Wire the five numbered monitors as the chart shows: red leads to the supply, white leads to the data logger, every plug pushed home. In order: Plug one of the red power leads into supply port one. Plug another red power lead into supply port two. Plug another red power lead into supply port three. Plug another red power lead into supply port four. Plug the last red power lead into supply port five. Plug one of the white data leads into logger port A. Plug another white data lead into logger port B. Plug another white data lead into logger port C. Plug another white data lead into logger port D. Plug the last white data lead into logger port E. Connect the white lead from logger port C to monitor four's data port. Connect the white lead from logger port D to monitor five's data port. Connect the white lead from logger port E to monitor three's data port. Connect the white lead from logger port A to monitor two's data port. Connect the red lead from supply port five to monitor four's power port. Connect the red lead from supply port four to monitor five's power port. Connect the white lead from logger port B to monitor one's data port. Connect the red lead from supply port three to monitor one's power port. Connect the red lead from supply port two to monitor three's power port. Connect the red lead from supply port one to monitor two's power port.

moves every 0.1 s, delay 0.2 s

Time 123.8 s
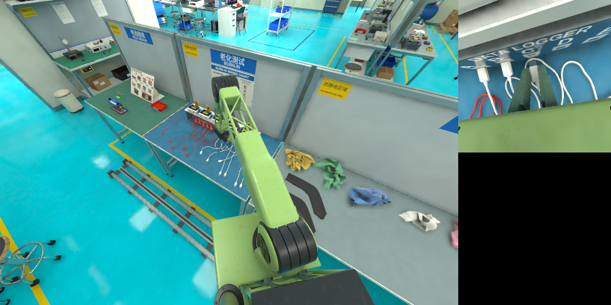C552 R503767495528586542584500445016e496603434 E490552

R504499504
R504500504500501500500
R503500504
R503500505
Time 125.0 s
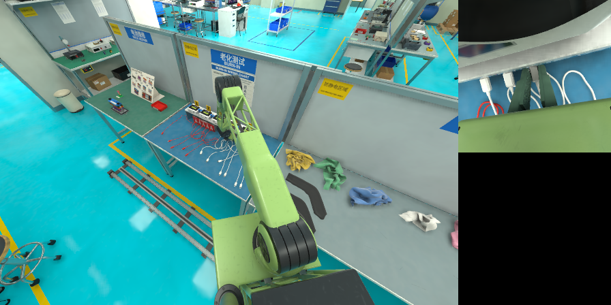C552 R507767499527587541583500445016e500603435 E490552

R503500505
R502500503
R502500502
R501500501
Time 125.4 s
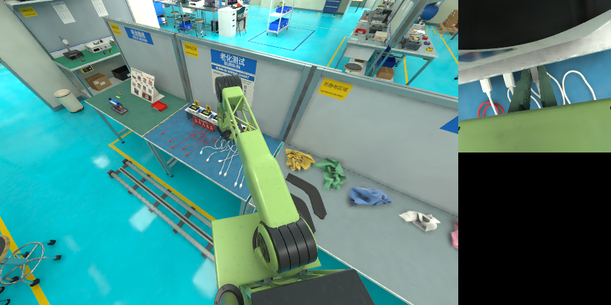C552 R507767500527587540583500444016e500603435 E490552

hold
hold
R500500500500500500500
hold
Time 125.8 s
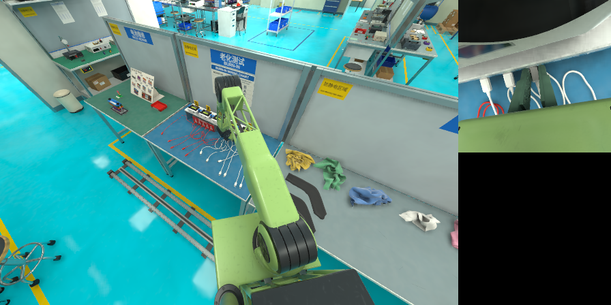C552 R506767499527587541583501444016e499603435 E490552

hold
hold
R500500500500500500510
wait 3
R500498499
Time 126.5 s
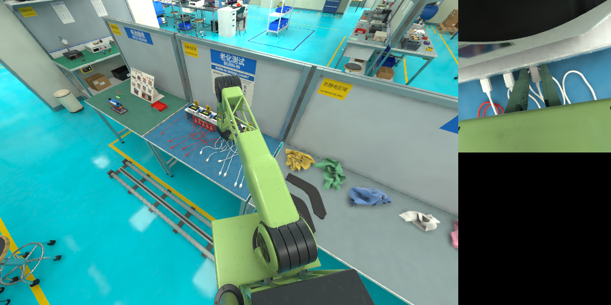C552 R506767499527587541583501444026e499603435 E490552

R498492497
R493486493500497499500
R483482487500493499500
R474481483500488500500
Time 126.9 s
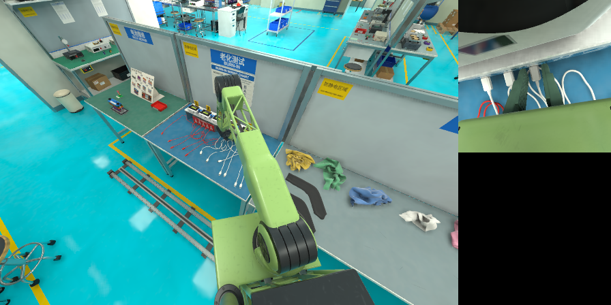C552 R506765499527587541583501444026e499602434 E490552

R469482482500482500500
R469486485500478500500
R474493490500477501500
R480498495500478501500
